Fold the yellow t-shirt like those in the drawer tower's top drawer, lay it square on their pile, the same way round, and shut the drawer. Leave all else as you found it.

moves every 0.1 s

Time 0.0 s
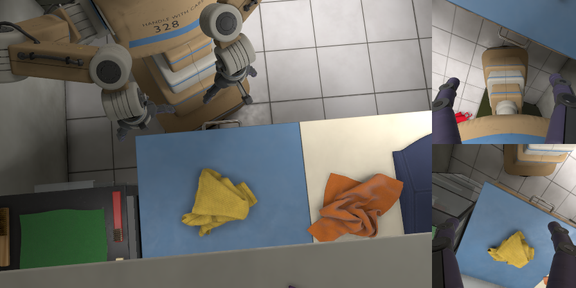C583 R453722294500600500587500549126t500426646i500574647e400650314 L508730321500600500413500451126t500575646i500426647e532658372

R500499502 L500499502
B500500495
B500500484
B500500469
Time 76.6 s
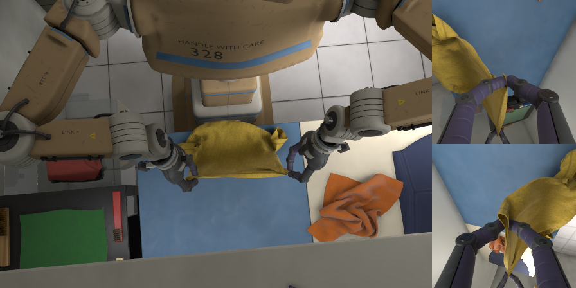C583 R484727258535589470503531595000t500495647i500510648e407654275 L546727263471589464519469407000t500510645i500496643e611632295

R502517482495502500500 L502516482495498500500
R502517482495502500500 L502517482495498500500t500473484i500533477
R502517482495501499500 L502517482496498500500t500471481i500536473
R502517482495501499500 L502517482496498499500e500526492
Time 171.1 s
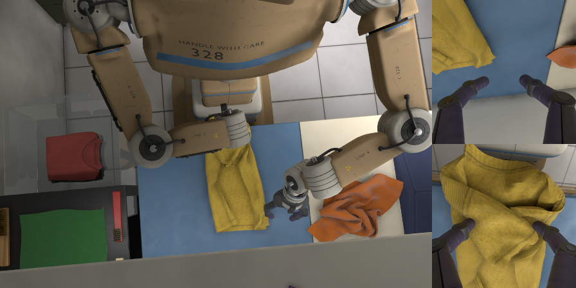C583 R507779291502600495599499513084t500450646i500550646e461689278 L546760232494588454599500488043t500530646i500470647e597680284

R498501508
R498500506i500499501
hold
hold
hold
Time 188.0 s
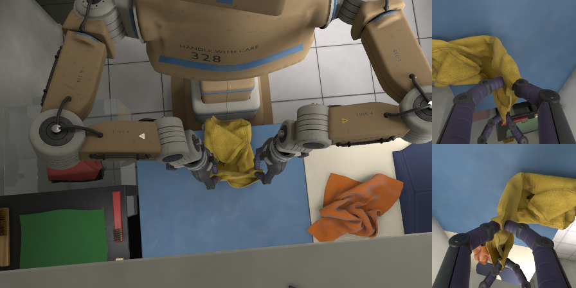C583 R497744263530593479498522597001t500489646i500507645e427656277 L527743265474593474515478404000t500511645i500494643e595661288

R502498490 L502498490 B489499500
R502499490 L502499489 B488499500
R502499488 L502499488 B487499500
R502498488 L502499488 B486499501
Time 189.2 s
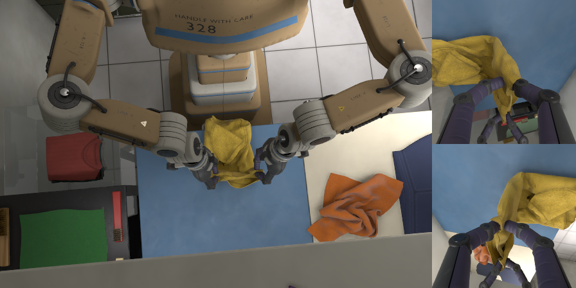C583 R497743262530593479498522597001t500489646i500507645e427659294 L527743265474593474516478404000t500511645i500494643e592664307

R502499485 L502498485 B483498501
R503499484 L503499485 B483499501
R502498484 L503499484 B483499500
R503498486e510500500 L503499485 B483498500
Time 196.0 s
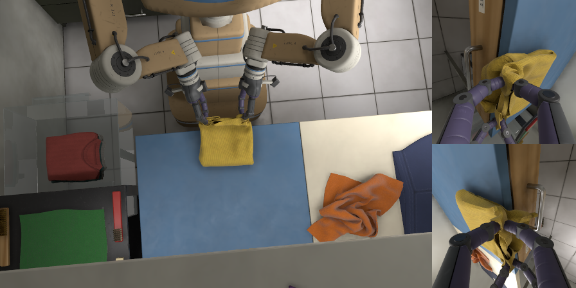C583 R489774308528573438512562578000t500490646i500507645e442686319 L520776311484573434526438426000t500511645i500494643e568692331

hold
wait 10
R500499503 L500499503t500486493i500517492
Rt500503498i500497499 L499500504t500492496i500509496
R501500504t500495500i500507501 L499500504t500503500i500495502
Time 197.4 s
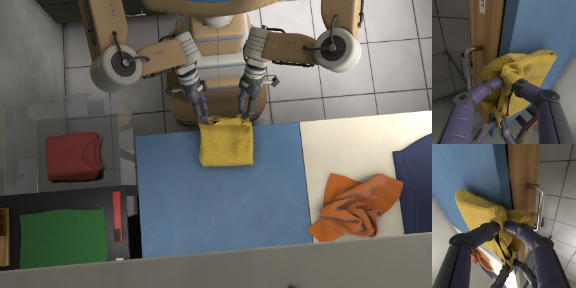C583 R490774308528573438512562578001t500489646i500507645e442687319 L520776311484573434525438426000t500511645i500494643e568692331

R501501505t500494500i500509501 L499500504t500508501i500488503
R500501505t500488500i500516501 L499500504t500512501i500482503
R500500504t500494500i500508501 L499501504t500508501i500488502
R501500504t500491500i500510500e504499501 L499501504t500508500i500490501
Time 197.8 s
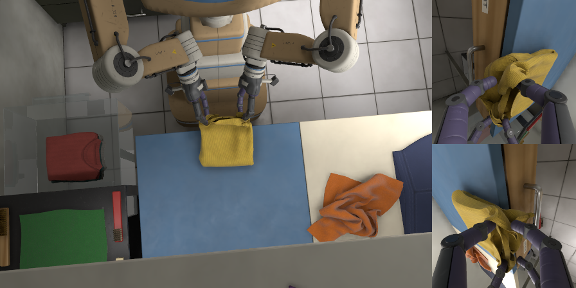C583 R490775309528573438512562578023t500479646i500519646e443688320 L519777312484573434526438426024t500521646i500480646e567694332

R501500505i500506500 L499500504t500505500i500494500
R500500504t500493500i500508500 L499500504t500506500i500493500
R500499503t500495500i500506500 L499499504t500505500
R500496503t500495500i500506500 L499496503t500505500i500494500
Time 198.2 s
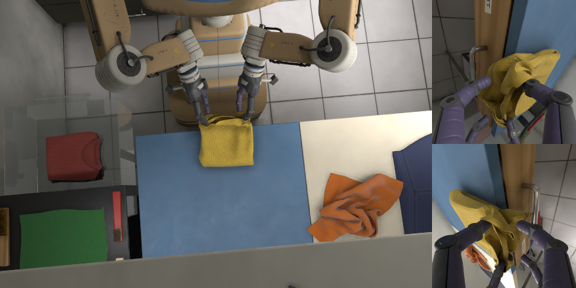C583 R490776310528573438512562578038t500472646i500527646e444689320 L519777313484573434525438426038t500528646i500473646e566695332

R500493503t500495500i500506500 L499493502t500505500i500495500
R500490503t500495500i500506500 L499490503t500505500i500494500e497492497
R500488503t500494500i500506500 L499487504t500505500i500495500e494489496
R500487504t500495500i500505500e507492500 L499486504500500500500t500505500i500495500e491486496
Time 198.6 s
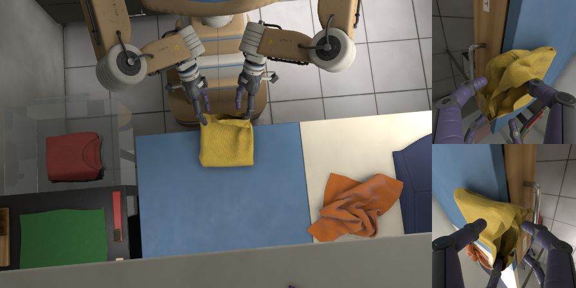C583 R490773311528573438512562578051t500466646i500533646e445687320 L519774314483573434525438425050t500534646i500467646e565692332

R500487504t500494500i500506500e510489501 L499488504t500505500i500495500e490487496
R500489504i500505500e509488501 L500490503t500505500i500494500e491488497
R500493503t500497500e508490501 L500492503i500496500e494490498
R500496502e505493501 Le497494498
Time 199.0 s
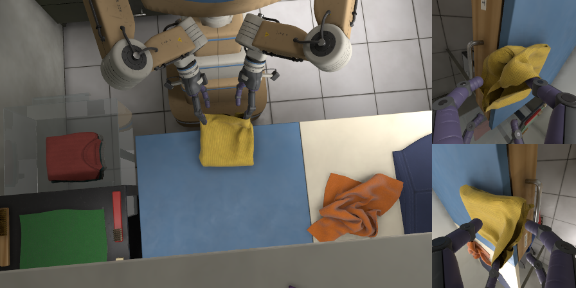C583 R490769312528573438512562578062t500460646i500539646e450683321 L519770314483573434525439425061t500539646i500461647e560687331

Re500498500
hold
hold
hold
hold
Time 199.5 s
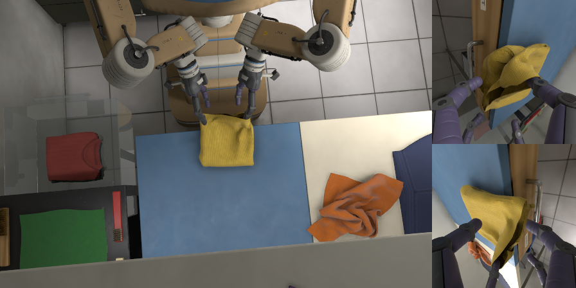C583 R490769312528573438512562578063t500460646i500540646e450682321 L519770314484573434526439425062t500540646i500461646e560687331

L500499501
L500498499 B498500500
L501498497 B495500500
L501498496 B493500500
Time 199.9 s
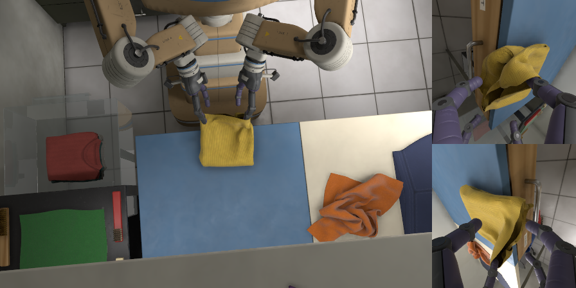C583 R490769313528573438512562578063t500460646i500540646e450682322 L519770314484573434526439425062t500540646i500461646e561687332

L501498493 B490500500
L501498490 B488500500
L501498489 B487500500
L501498488 B486500500
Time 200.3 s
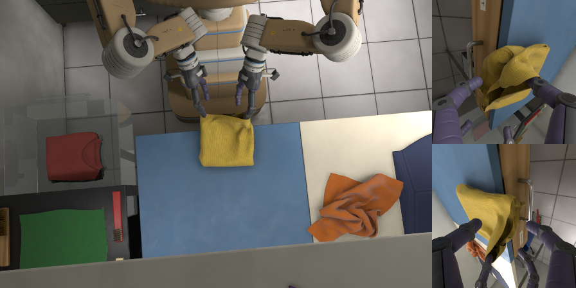C583 R489769318528573438512562578063t500460646i500540646e450682327 L519770314484573434526438425063t500540646i500460646e566685336

L502498487 B485500500
L501498489 B486500500
L501498489 B487500500
L501498490 B489500500
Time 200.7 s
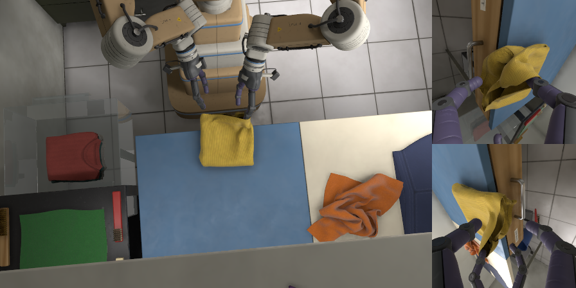C583 R489769324528573438512562578063t500460646i500540646e449682333 L519770314484573434526438426063t500540646i500461646e569683342

L501498492 B490500500
L500498495 B493500500
B496500500
L500499500
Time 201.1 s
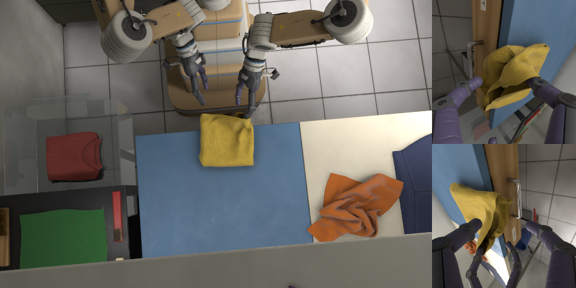C583 R489769327528573438512562578063t500460646i500540646e449682336 L519770315484573434526438425063t500540646i500460646e571682345

hold
hold
hold
R500501498t500499500i500501500 L499503503499500499500
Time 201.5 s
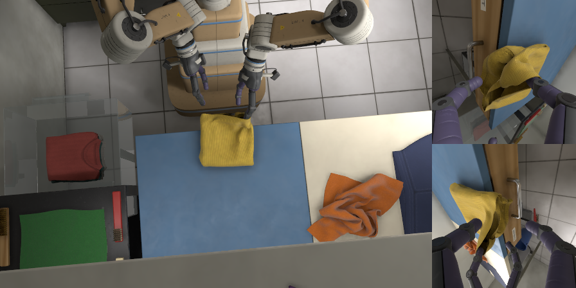C583 R489769326528573438512562578063t500460646i500540646e449682336 L519770314484573434526438426063t500540646i500461646e571682345

R501505494499500500500 L498508505497500498500
R501508490498500500500t500499500 L498512508495501498500
R502509489498499501500t500496500i500504500 L498513510495501498500
R502511491496499501500e490512500 L498513512493501497500
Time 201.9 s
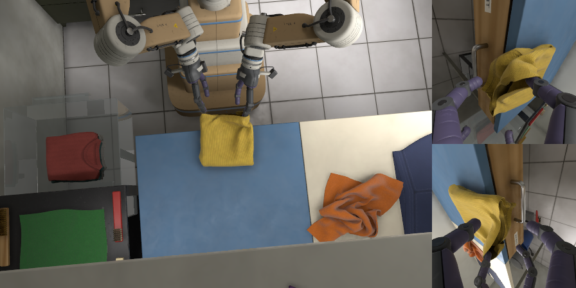C583 R489773321527572436511564576068t500457646i500542646e445684335 L518776317485569429523433429063t500540646i500460646e567688346

R502512495493499502500e496523502 L498512514492501495500
R501512498491499502500e503526505 L498509515490501495500
R502511499490499502500e505527507 L499507515490501495500
R502506500493499502500e502519505 L499504510
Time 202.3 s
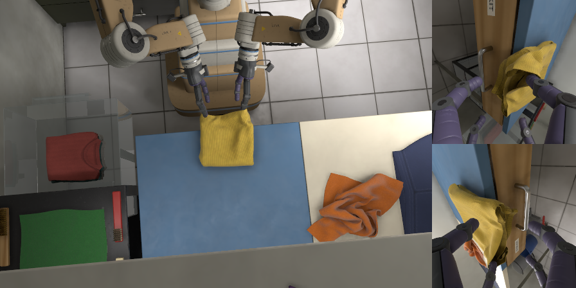C583 R490779319526564428507573568072t500455646i500544646e445696337 L518780323488561422516423438063t500540646i500460646e564705350

L500501504497500499500
hold
hold
hold
hold
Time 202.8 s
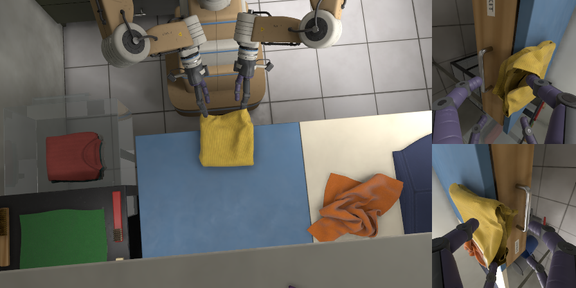C583 R490779319526563427507574567072t500455646i500544646e445698337 L518781323488559420516422439063t500540646i500460646e563708351

R500498503 L500497502
hold
L500498503
hold
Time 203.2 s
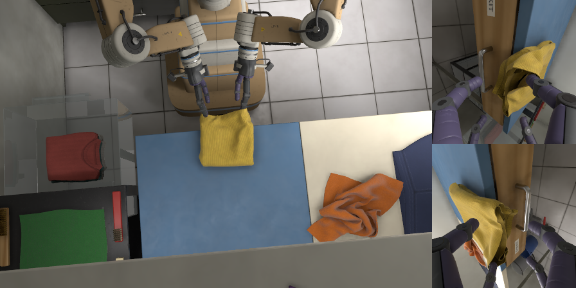C583 R490779319526563427507574567072t500455646i500544646e444698338 L518780323488560421516422439063t500540646i500460646e564708352

L500498502
hold
hold
hold
R500499503498500500500t500498500i500502500 L499500505499500499500
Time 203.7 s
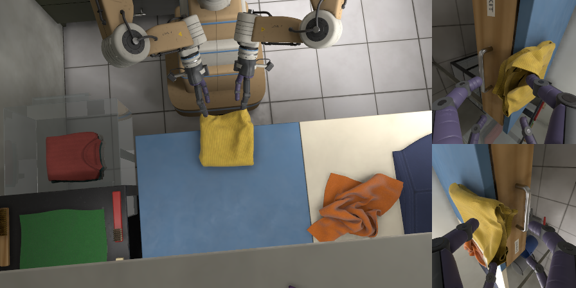C583 R490779319526563427507574567072t500455646i500544646e444698338 L518780323488559420516422440063t500540646i500460646e564708352

R500500503496499501500e495514504 L499501508497501498500
R501501504493499502500 L498502510495501498500e506522512
R500502505492499503500t500496500i500504500 L498503511493501497500e504522513
R500502505491499503500 L499503511492501496500e499517512
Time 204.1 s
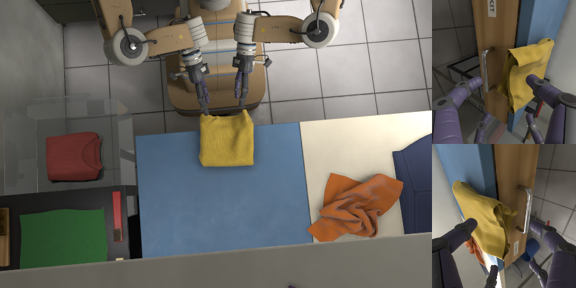C583 R490780320525558423504579561076t500453646i500546646e442709341 L517782326490555417512418444063t500540646i500460646e566718357

R500501504490499502500 L499502509492501496500e496512509
R500501504490499502500e497518510 L498502507493501497500e494508506
R500501505491499502500t500497500i500504500e499512507 L498501505493501497500t500506500i500494500e493505504
R500501505491498503500 L499500503493501496500t500508500i500492500e493503502
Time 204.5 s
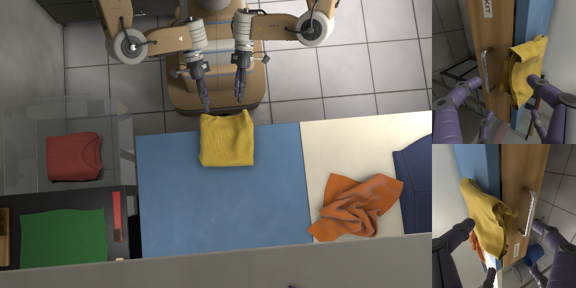C583 R490781321524547415499588548084t500449646i500550646e440718346 L517783329491545411506411455068t500543646i500458647e564723361

R500501504491498503500 L499499501493501496500t500507500
R501501504491499502500 L499498500493501497500
R500501505492499502500t500498500i500503500e507504505 L500498498493501497500t500505500i500494500
R500500504492499502500e507502503 L500498497494501497500t500507500i500493500
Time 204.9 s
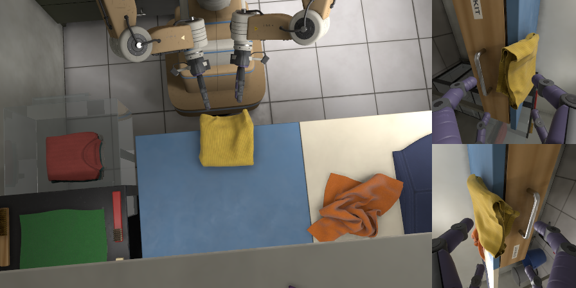C583 R491782322524537410495593536089t500447646i500553646e442722349 L517783328492536407501407464082t500550646i500451647e561724362

R500500503493499502500t500498500i500502500e507502503 L499498496495501497500
R501500503495499502500 L500497496496501498500
R501499503497499501500 L500497497497501499500
L500498499498500499500
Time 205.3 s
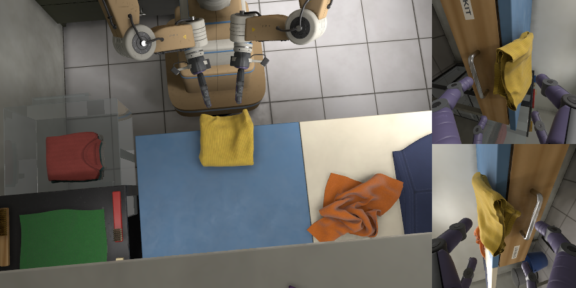C583 R491782323525531408492595530092t500446646i500554646e444723351 L517782326491531405498405469091t500555646i500447647e559723362

R499499502499500500500
hold
hold
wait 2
R500499500 L500499500
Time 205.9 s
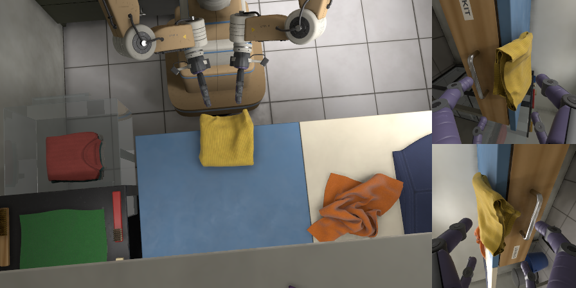C583 R491782323525531408492595530092t500446646i500554646e444724351 L516782326492531405497405469091t500555646i500447647e558724362

hold
R500499500
L500499501
hold
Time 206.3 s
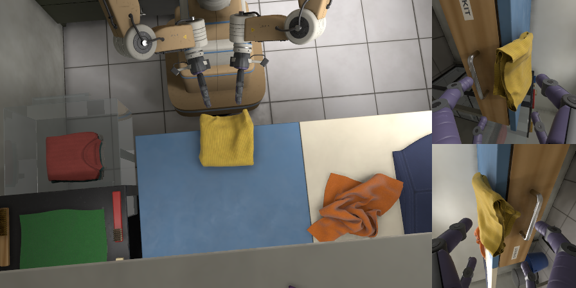C583 R491782323525531408492595530092t500446646i500554646e444723351 L517782326492531405497405469091t500555646i500447647e558723362

hold
Le500494495
Le500489491
Le500487491
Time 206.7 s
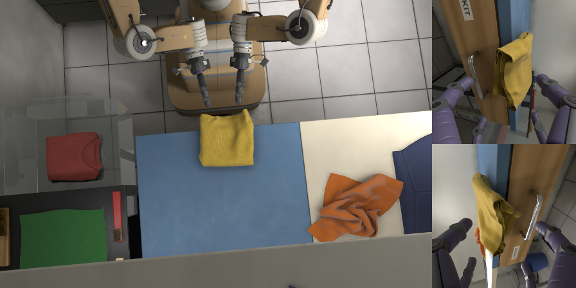C583 R491782323525531408492595530092t500446646i500554646e444724351 L517782326492530405497405470091t500555646i500447647e558721360

Le499488492
Le499488492
Le498488493
R500499500t500494500i500506500 L500499500t500506500i500493500
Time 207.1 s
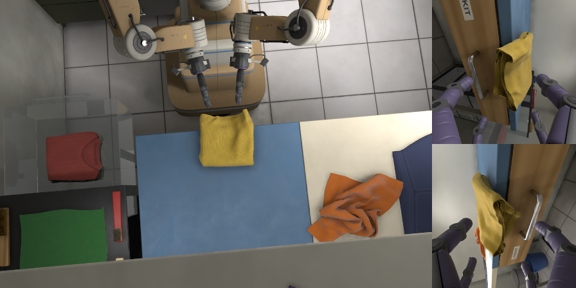C583 R491782323525531408492595530092t500445646i500554646e444724351 L516782325492530405497405470091t500555646i500446647e558717357

R500500498500501500500 L501500497
R501500496 L501501495i500495500
R501500496500501500500 L500500495501499500500
R501500496500502500500 L500500496
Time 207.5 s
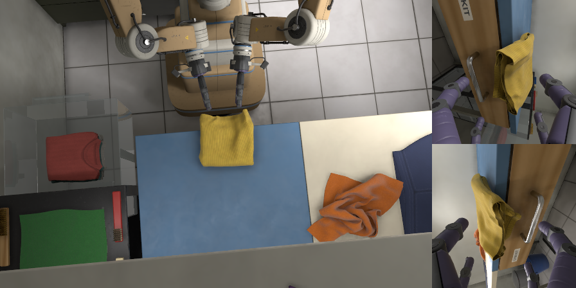C583 R491783321523531408493595530103t500440646i500559647e446723351 L517783323493531405498405469103t500560646i500440647e557716357

R500500496 L500500496500499500500
R500500496501501500500 L500499495
R500499496501501500500 L500499495
R501499496500501500500 L500499495
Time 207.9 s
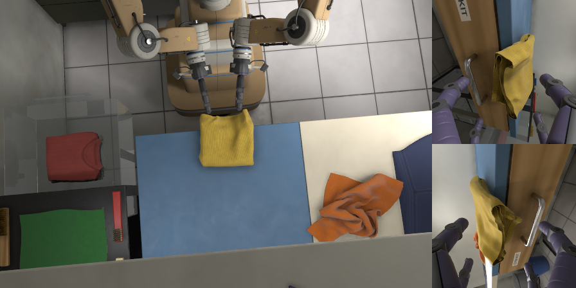C583 R491784318521531407493595531103t500440646i500559647e447721351 L517783321493531405498405469103t500560646i500440647e556715356

R501499496500502500500 L500500496501499500500
R501499497 L501500496
R500499496 L501499495
R500499496500501500500 L500499495
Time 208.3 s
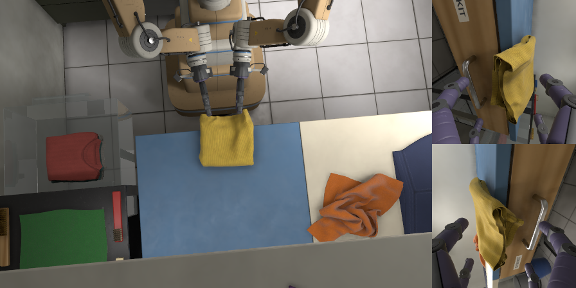C583 R491784316520531407494595531103t500440646i500559647e449720350 L517784318494532405498405468103t500560646i500440647e556714356

R500499496 L500499495500499500500
R501499496 L500498496
R501498496 L501498496
R501498496500501500500 L501498495
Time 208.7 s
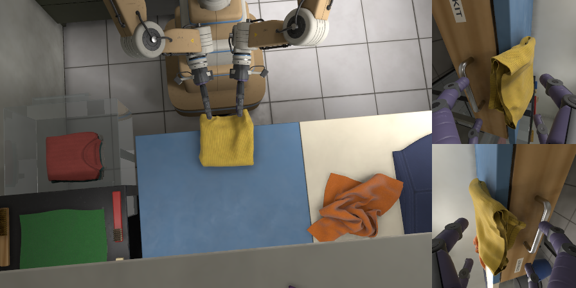C583 R492784314519531407494595531103t500440646i500559647e450719350 L517784316495532405498405468103t500560646i500440647e556713355

R500498496 L500499495
R500498496 L500499495
R500499496 L500498496
R501499496500501500500 L500498496
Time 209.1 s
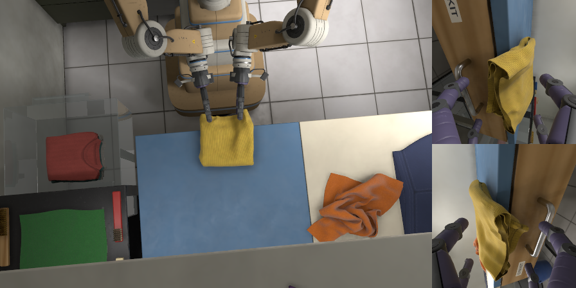C583 R492784312518531407494595531103t500440646i500559647e452717349 L517784314495532405498405468103t500560646i500440647e555712355

R501498496 L500499495
R500498496 L500499495500499500500
R500498496 L500498495
R500498496501501500500 L501498495
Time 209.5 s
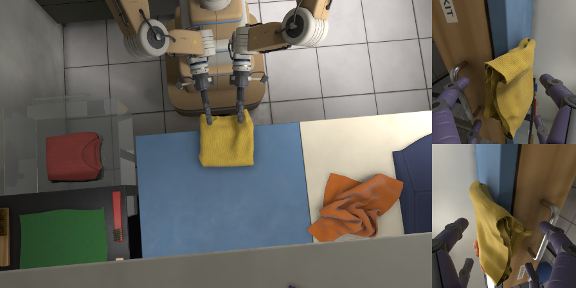C583 R492784309517532407494595531103t500440646i500559647e453716349 L517784311496532405499405468103t500560646i500440647e555711354

R500498496 L501498495
R501498496 L500499496
R501498496 L500499496
R500499496 L500499495
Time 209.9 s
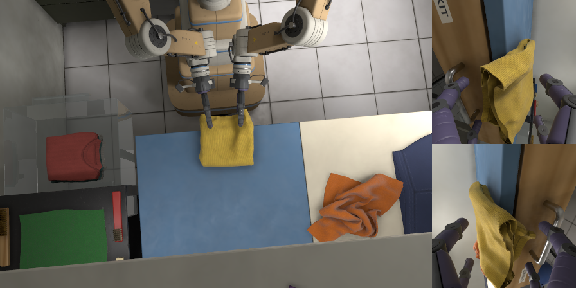C583 R492784307517532407495595532103t500440646i500559647e455714348 L517784308496532405499405468103t500560646i500440647e554710354

R500499496500501500500 L500498495
R500498496 L500498495
R500498496 L501498495
R501498496e501495497 L501499496500499500500
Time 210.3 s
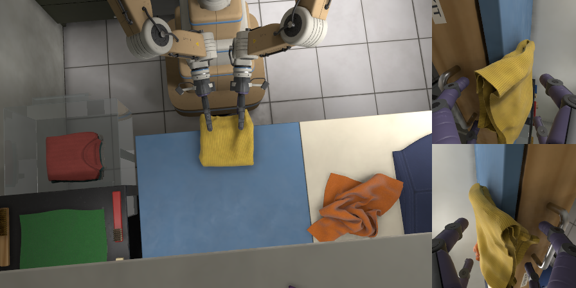C583 R492784305516532407495595532103t500440646i500559647e456713348 L518784306496532405499405468103t500560646i500440647e553709354

R501498496500501501500e500496497 L500499496
R500499496e500496498 L500499495
R500499497e501496498 L500498496
R500498499e502497499 L500498499
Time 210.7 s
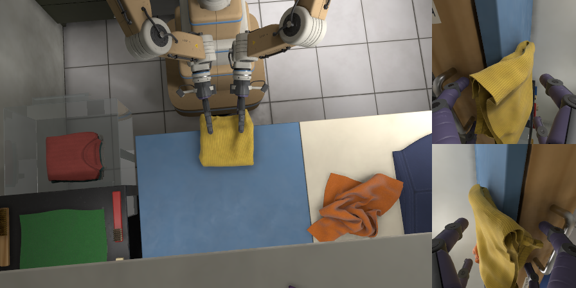C583 R493784303515532406495595532103t500440646i500559647e455712347 L518784304497532405499405468103t500560646i500440647e553709354

hold
hold
Rt500501500i500499500 Lt500498500i500501500
R500498501t500505501i500495501 Lt500496500i500505500
R500497501t500511501i500485501 Lt500489501i500514502
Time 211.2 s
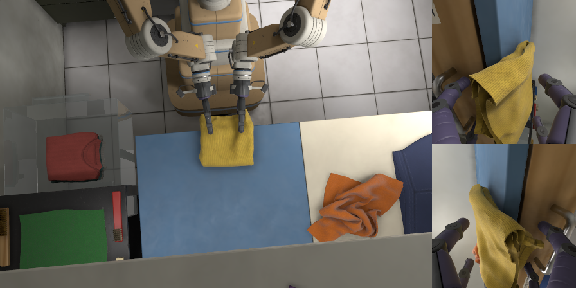C583 R493784303515532407495595532098t500443647i500557647e456711347 L518784304497532405499405468098t500558646i500443647e553709353

Rt500502500i500497500 L500498501t500496500i500504500
R499497501t500508500i500487500 Lt500498500i500505500
Rt500498499i500504499 Lt500491500i500516499
Rt500503500i500492500 Lt500501500i500503500
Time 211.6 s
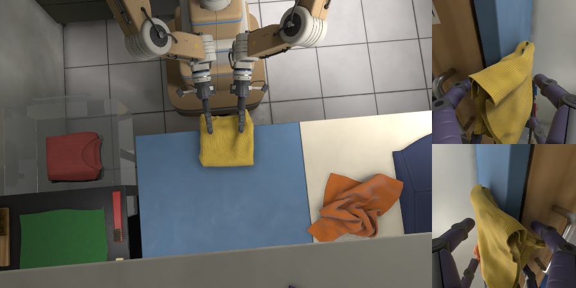C583 R492783303515532407495595532084t500448646i500549647e455711347 L518784304497532405499405468076t500549647i500456647e553709353

Rt500499499i500504499 L500498501t500500499i500497499
Lt500503499
R500498501 L500497501
Ri500502500 Li500498500
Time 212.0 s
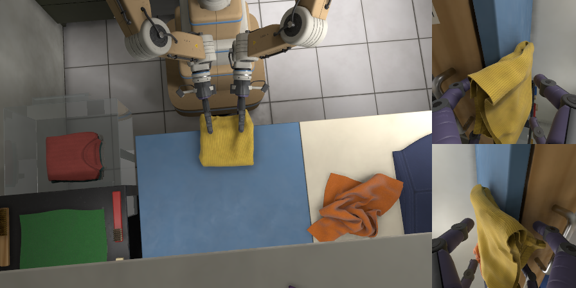C583 R493783302515532407495595532086t500448646i500551646e455711347 L518783304497532405499405468085t500551646i500450646e553708353

hold
Rt500502500i500498500 Lt500497500i500502500
R500498502t500508500i500489500 Lt500492500i500509500
R500497502t500503500i500497500 Lt500498500i500503500
Rt500509500i500488500 L499498501t500492500i500512500
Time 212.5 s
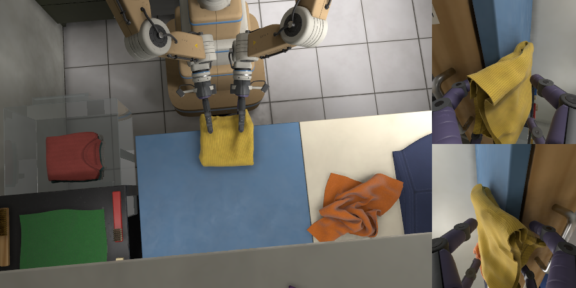C583 R493783303515532407494595532075t500453646i500545647e455711347 L518783304497532405499405468075t500547646i500454647e553708353

Rt500501500i500501500 Lt500499500i500501500
Rt500501501i500492500 Lt500498500i500509499
R499498502t500499500i500501500 L500498502t500499500i500499500
Rt500504500i500494500
